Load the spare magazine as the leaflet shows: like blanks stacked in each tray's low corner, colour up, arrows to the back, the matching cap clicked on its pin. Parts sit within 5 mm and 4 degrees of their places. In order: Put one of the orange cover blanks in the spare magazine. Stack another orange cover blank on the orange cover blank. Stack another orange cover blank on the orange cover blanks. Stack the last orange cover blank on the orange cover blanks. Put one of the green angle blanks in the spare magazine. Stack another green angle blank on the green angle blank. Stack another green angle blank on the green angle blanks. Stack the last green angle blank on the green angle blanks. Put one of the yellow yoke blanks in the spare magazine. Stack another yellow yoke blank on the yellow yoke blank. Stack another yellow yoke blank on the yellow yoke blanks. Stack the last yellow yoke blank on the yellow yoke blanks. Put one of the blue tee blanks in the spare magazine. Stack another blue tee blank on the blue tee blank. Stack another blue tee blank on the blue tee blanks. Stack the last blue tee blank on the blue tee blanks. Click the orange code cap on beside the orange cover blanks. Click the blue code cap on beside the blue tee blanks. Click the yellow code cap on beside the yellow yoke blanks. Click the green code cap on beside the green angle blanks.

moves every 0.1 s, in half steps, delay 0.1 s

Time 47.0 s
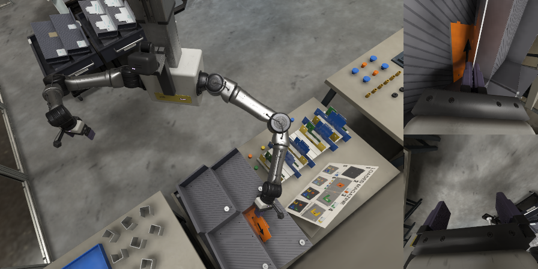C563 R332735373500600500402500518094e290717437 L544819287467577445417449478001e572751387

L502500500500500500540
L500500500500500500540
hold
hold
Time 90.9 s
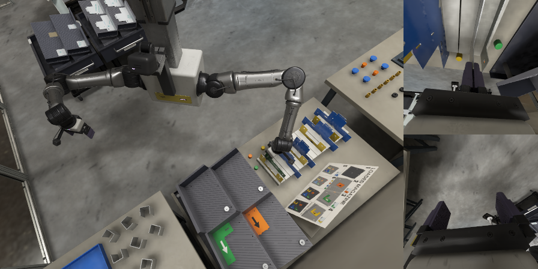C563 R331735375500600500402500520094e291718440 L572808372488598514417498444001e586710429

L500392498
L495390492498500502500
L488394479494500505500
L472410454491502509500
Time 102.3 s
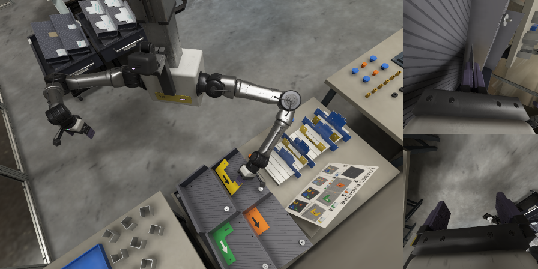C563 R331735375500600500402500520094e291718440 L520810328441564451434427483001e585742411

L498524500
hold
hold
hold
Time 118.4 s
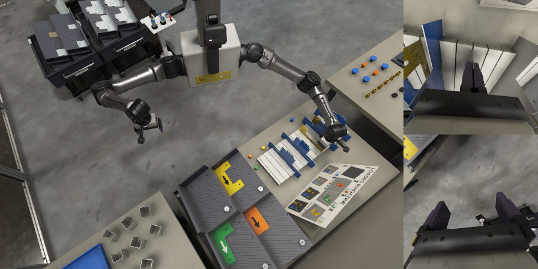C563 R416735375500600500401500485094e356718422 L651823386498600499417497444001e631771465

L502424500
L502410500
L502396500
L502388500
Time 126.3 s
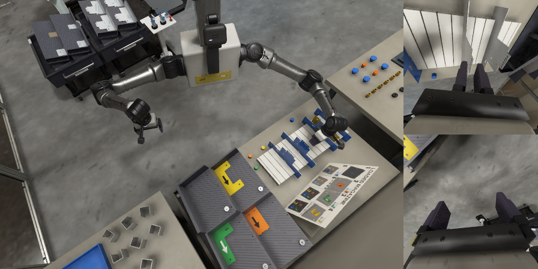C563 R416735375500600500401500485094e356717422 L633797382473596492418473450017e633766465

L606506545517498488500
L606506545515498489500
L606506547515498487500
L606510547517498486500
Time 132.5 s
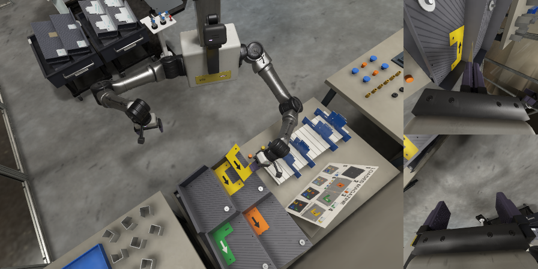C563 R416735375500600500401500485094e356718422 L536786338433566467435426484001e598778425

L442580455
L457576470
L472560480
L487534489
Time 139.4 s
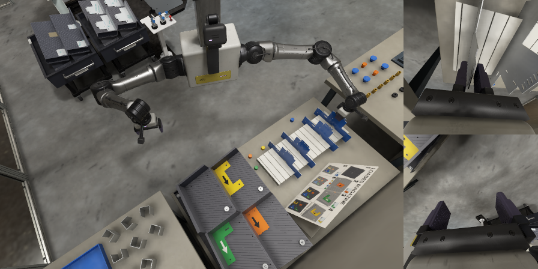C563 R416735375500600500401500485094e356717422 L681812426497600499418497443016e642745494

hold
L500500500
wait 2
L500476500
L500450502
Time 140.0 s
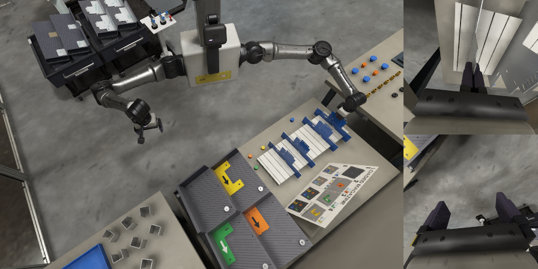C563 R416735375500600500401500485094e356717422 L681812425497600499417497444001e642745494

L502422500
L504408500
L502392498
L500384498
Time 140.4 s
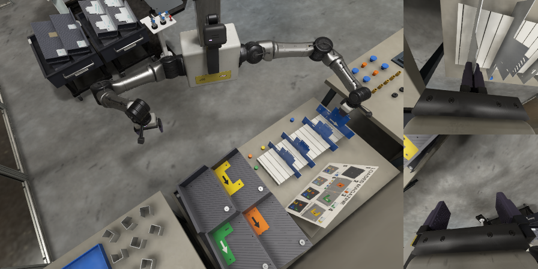C563 R416735375500600500401500485094e356717422 L681796426498600499417497444001e642738497

L489382493498500500500
L475390486496500502500
L447412470494502505500
L420438455493502507500
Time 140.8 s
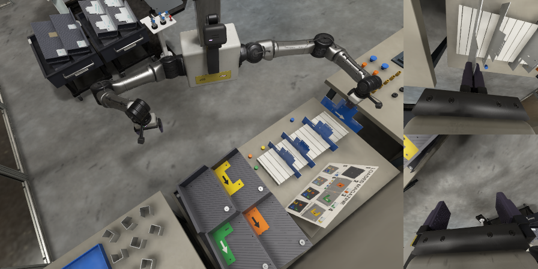C563 R416735375500600500401500485094e356717422 L677773424497600498417496444001e642735497

L401470444493502509500
L395490443491502511500
L393502443491504511500e502516480
L393504443491504511500
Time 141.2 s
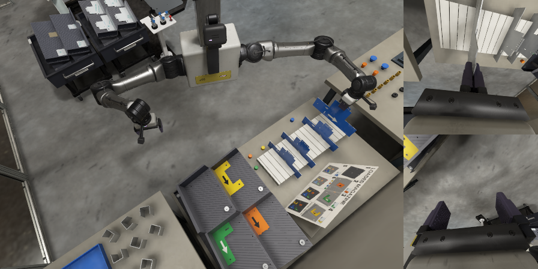C563 R416735375500600500401500485094e356717422 L660767414492599493417489445001e642737495

L393504441491504509500
L390504439491502511500
L390504439489502511500
L393504441489504511500
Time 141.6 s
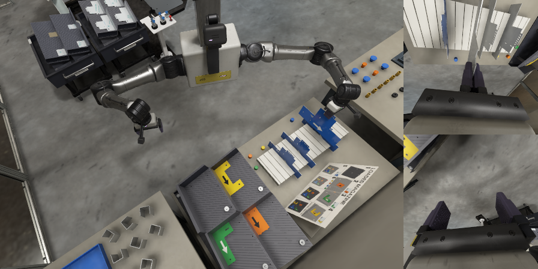C563 R416735375500600500401500485094e356717422 L635768401484598486417479448001e642745485

L393504443491504511500
L393502441491502511500
L393502441491502511500
L393502443491504511500e478534434
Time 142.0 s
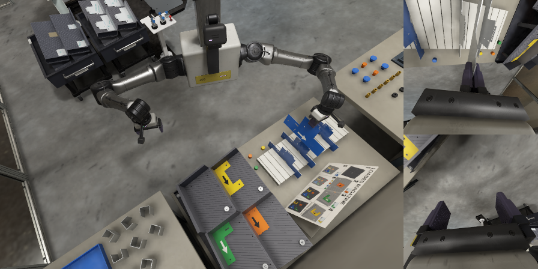C563 R416735375500600500401500485094e356717422 L614769389477595480418470451001e638753472

L393502443491504511500
L395500443491504509500
L395502443491502511500
L393500443489502511500
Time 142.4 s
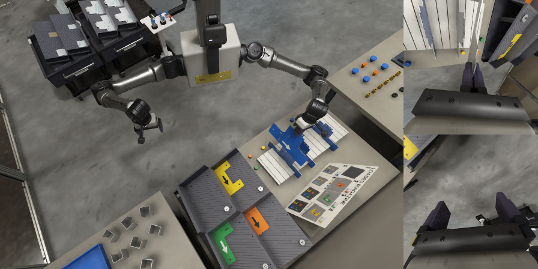C563 R416735375500600500401500485094e356718422 L592770378471592475419462455001e632760457

L393502443491504511500
L393500443491504511500
L395502443491504511500
L395502443491502509500
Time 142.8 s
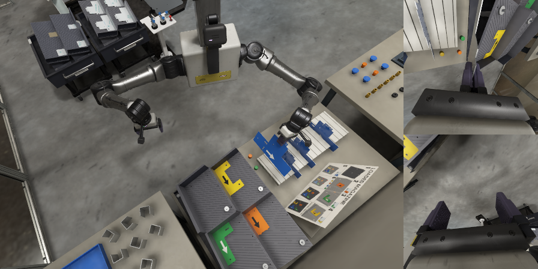C563 R416735375500600500401500485094e356718422 L572770367464589471421455459001e624765445

L395500443491502509500
L393500445489502511500
L395500443489504511500
L395502443491504511500
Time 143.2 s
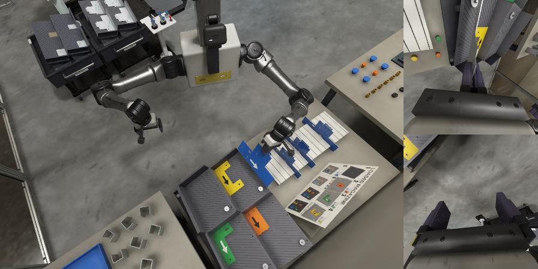C563 R416735375500600500401500485094e356718422 L548771354458583465424446464001e608770428

L395502443491502511500
L393502443491502511500
L395500443489504511500
L395500443489504511500
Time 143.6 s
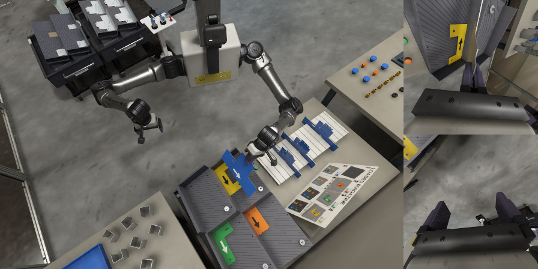C563 R416735375500600500401500485094e356718422 L529772344452579461426440468001e596772420

L395504443491502511500e420496459
L397508445491502511500
L401522444489502511500
L407538446489504511500
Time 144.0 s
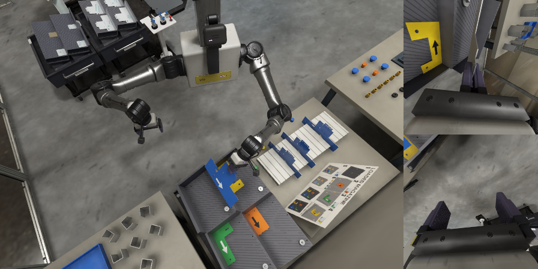C563 R416735375500600500401500485094e356718422 L507773332446573458430433474001e579771411

L417562449489504511500
L430578454489502513500
L444592459489502511500
L455592464489502511500
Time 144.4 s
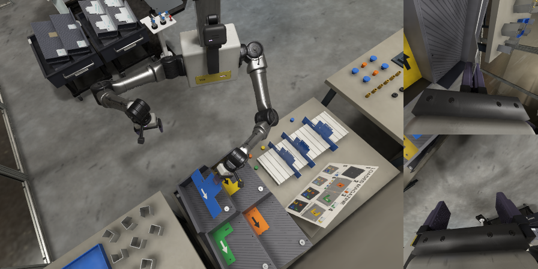C563 R416735375500600500401500485094e356718422 L487786321439564453436426482001e559777408

L467580471491502509500
L478560478493502507500
L491532487
hold
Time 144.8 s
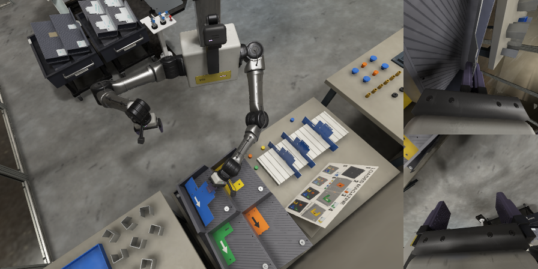C563 R416735375500600500401500485094e356718422 L481800316435559451439422487001e551780409

hold
hold
hold
hold
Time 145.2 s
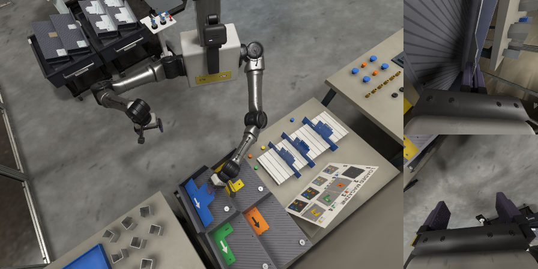C563 R416735375500600500401500485094e356718422 L481801315435558451439422487001e550780409

L498514500498498504500
L496532500
L494542501
L492536499498500502529
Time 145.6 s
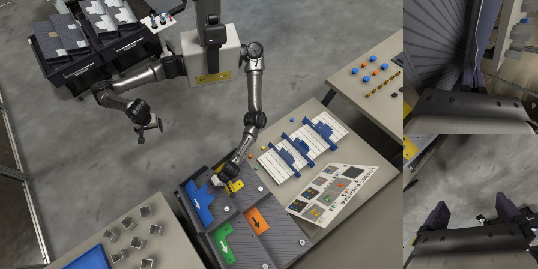C563 R416735375500600500401500485094e356718422 L480806315435558450440421487001e549781410

L496522498
hold
hold
L500498498
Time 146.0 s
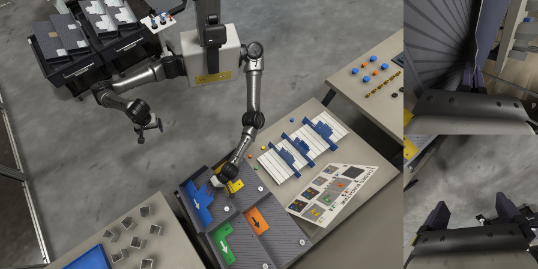C563 R416735375500600500401500485094e356718422 L479810315435557450441421487010e547783411

hold
hold
hold
hold
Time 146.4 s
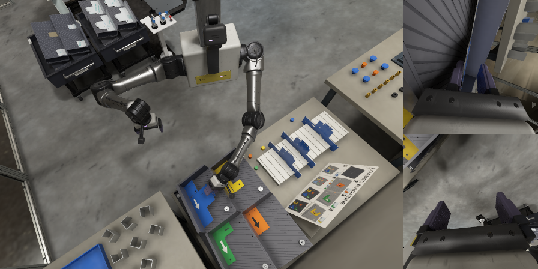C563 R416735375500600500401500485094e356718422 L480810315435557450441420487031e547783411

hold
L519490512e533506505
L540478525500500498486
L563460537502500496500
L572444544506500495500
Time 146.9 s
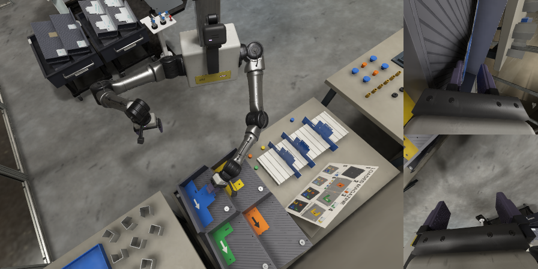C563 R416735375500600500401500485094e356717422 L486806319435557450440421487026e557785413

L581438549509498491500
L587444551511496489500
L595464552513496487500
L603484553513498487500e593492528
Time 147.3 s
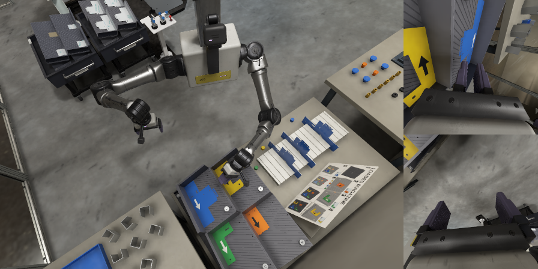C563 R416735375500600500401500485094e356717422 L503794330441565452435427481017e575785417

L607498555513498489500e593492536
L609502555513498489500
L609504557513496489500
L609506555513496487500
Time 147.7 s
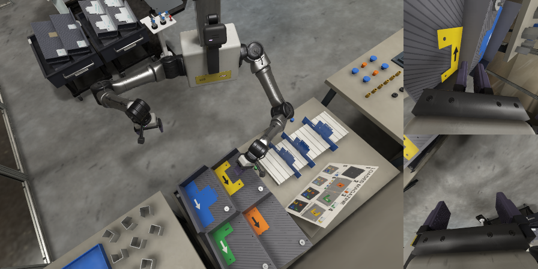C563 R416735375500600500401500485094e356717422 L522794339446572457430433474017e589784423

L607506555513496487500
L609506555513498487500
L609506557513498489500
L609506557513496489500
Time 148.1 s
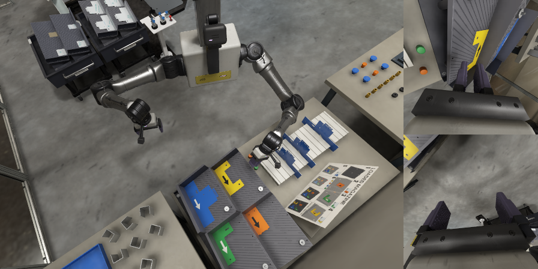C563 R416735375500600500401500485094e356717422 L544795351454580461426442467017e605782434

L609504555513496489500
L609504555513498487500
L609504555513498487500
L609504555511496487500
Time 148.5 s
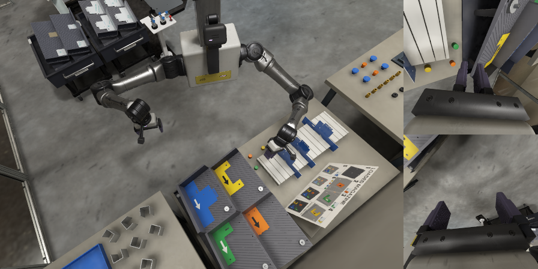C563 R416735375500600500401500485094e356717422 L569796364463587468421452460017e621776449

L607504557511496489500e554460566
L607506557511496489500
L607504555513496489500
L607504555513496487500
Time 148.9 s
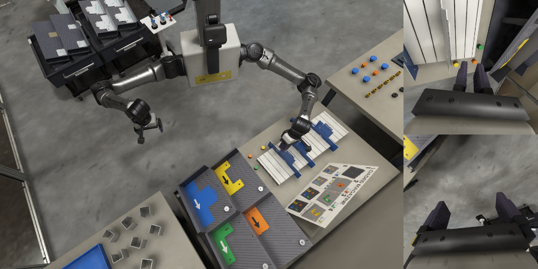C563 R416735375500600500401500485094e356718422 L591797375471592474419462455017e631768463

L607502555513498487500
L607502555511498487500
L605504555511496489500
L607502555511496489500
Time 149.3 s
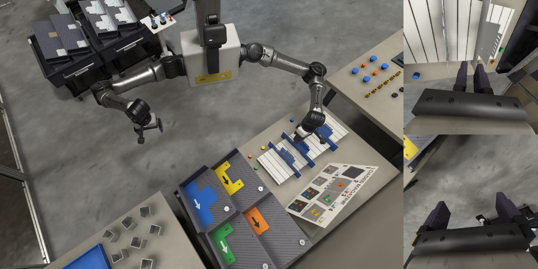C563 R416735375500600500401500485094e356717422 L613797387479596481418473450017e637759475

L607502555513496489500
L607502555511496487500
L605504555511496487500
L605504555511498487500
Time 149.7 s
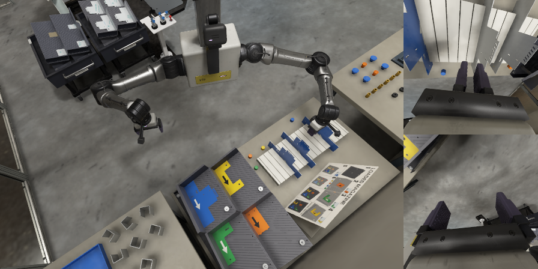C563 R416735375500600500401500485094e356717422 L632798397487598488417482447017e640753483

L603502555513498489500
L599502552511496489500
L580506541509496489500
L557510529507498491500
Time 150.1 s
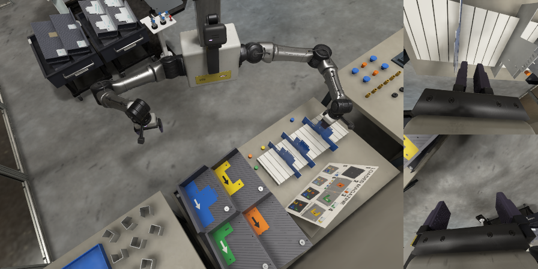C563 R416735375500600500401500485094e356717422 L653798407495600495417493444017e642747489

L529510516
hold
hold
hold
L498512498
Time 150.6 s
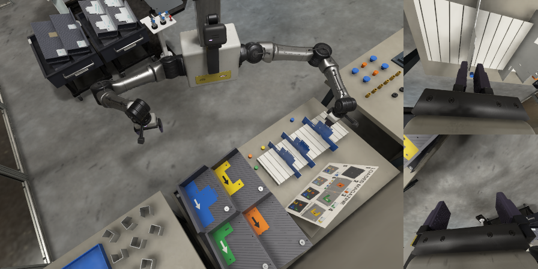C563 R416735375500600500401500485094e356717422 L658800410497600498418497444017e642746491

L498526498
L498540500
L498544500
L498542500
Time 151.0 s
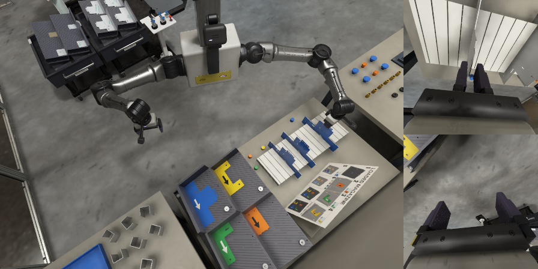C563 R416735375500600500401500485094e356717422 L658806410497600498418497444017e641747490

L500532498500502498483
L500520500
L500510500500500500500
hold
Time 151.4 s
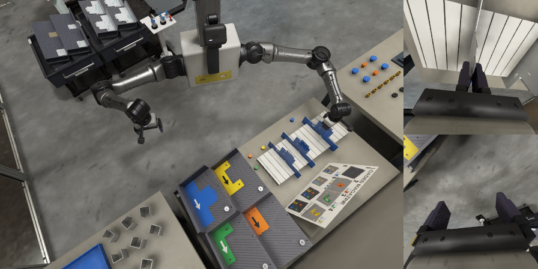C563 R416735375500600500401500485094e356717422 L658812410498600498417497444002e641750489

hold
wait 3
L500476500
L500450500
L504424500
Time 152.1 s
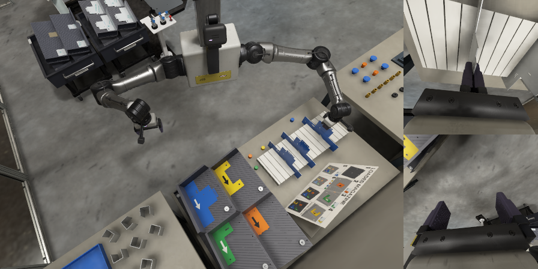C563 R416735375500600500401500485094e356718422 L657809410498600498417497444001e641748490

L504410500
L502394498
L498386498
L489384493
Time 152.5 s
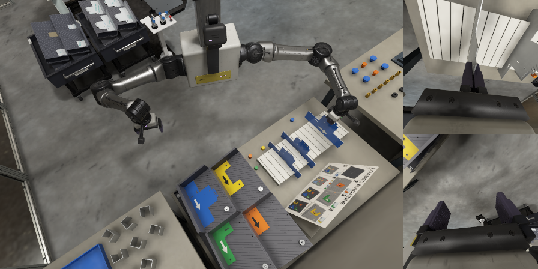C563 R416735375500600500401500485094e356717422 L658790410498600498417497444001e642743491

L477390486498500502500
L447412470495502506500e500498472
L422436459491502509500e497510468
L403468448489504509500e495522462
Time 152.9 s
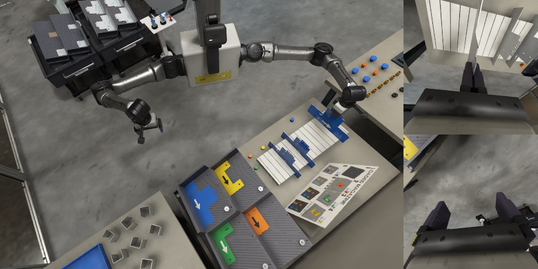C563 R416735375500600500401500485094e356717422 L650770406495600496417494445001e642743486

L395490445491504511500e492530457
L393502443491504511500e490530451
L393502445489502511500e487534447
L393504445489502511500e485532447
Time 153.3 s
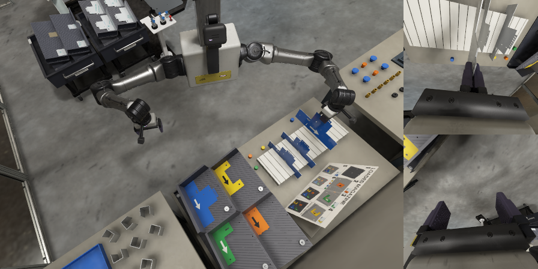C563 R416735375500600500401500485094e356717422 L629768395488599489417484447001e640749476

L393504445489504513500
L395502443489504513500
L395502443489504511500
L393502445489504511500
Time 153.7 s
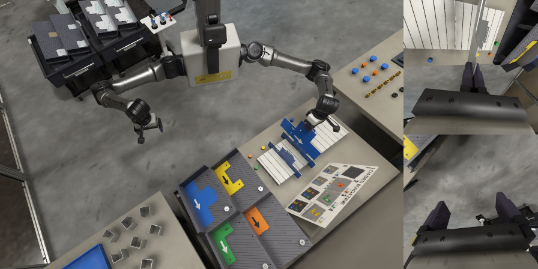C563 R416735375500600500401500485094e356717422 L607769384480596482417473450001e635756463

L393502445489504513500
L393502445489502513500
L393502445489502511500
L393502445489504511500
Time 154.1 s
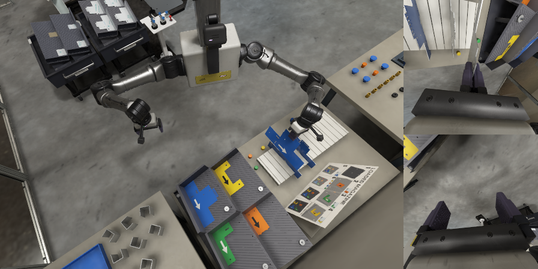C563 R416735375500600500401500485094e356717422 L588770374473593476419465454001e630761453

L395502445489504511500
L395500445489504513500
L395500447489504513500
L395502447489504513500
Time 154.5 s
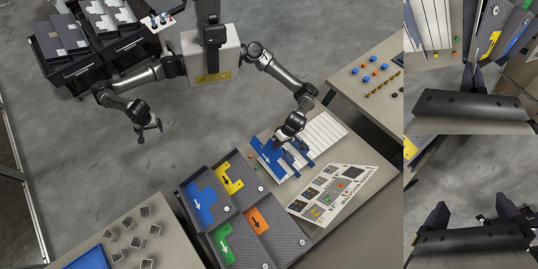C563 R416735375500600500401500485094e356717422 L563770361464588469421454460001e616768436

L395502445489502511500
L393502445489502511500
L393502445489504511500
L395502445489504513500
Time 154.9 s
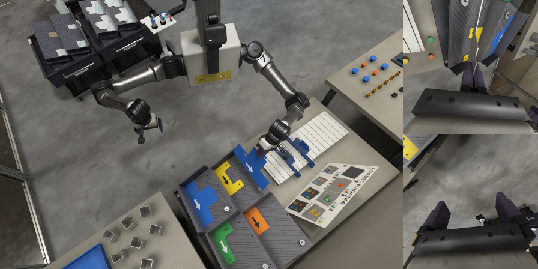C563 R416735375500600500401500485094e356717422 L544771351458584464424446464001e605771427

L395502445489504513500
L395502445489502513500e426502456
L395502445489502511500
L397502445489504511500
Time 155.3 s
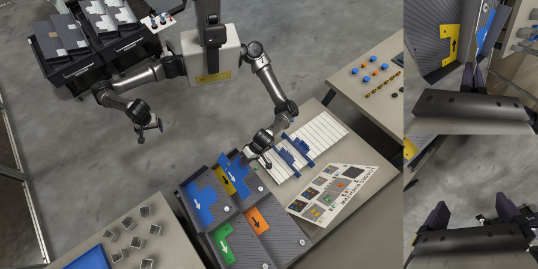C563 R416735375500600500401500485094e356717422 L520772339450576459428437471001e586772414

L395508445489504513500
L399522447487504513500
L407540448487502513500
L421564451489502513500
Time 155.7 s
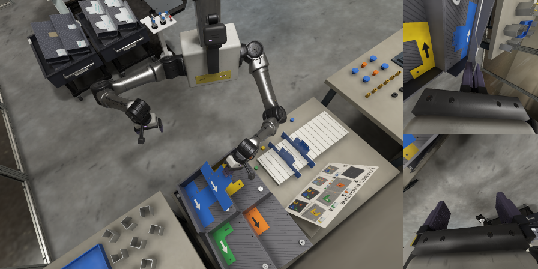C563 R416735375500600500401500485094e356717422 L498775328443569455433429478001e568774409

L432580454489504513500
L446590458489504511500
L455590466489502509500
L468578473491500509500
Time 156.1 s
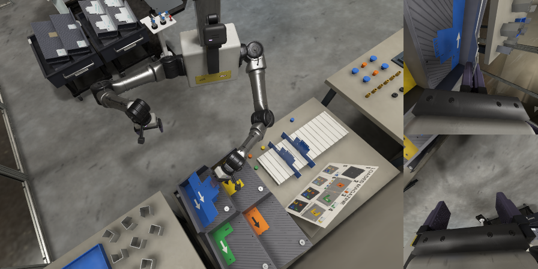C563 R416735375500600500401500485094e356717422 L484791319437561452438423485001e554779409

L478558480493500507500
L491532487496500504500
hold
hold
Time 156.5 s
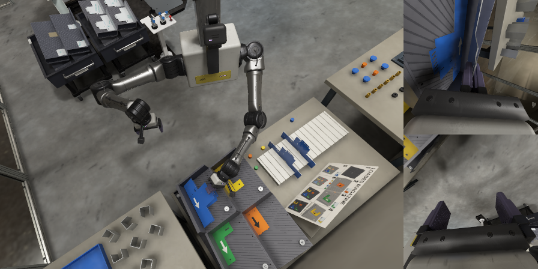C563 R416735375500600500401500485094e356717422 L480802315434557450441420488001e549781410

hold
hold
hold
L498514500498502502500
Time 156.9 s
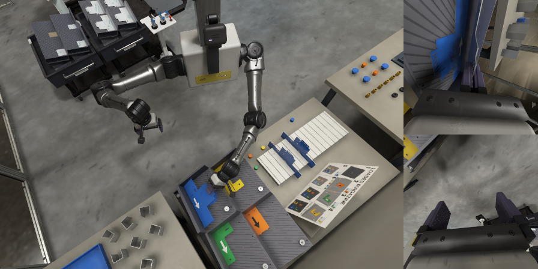C563 R416735375500600500401500485094e356717422 L480802315435557450441421488001e549781410

L498530500
L496542502
L496538502498500502529
L498524500
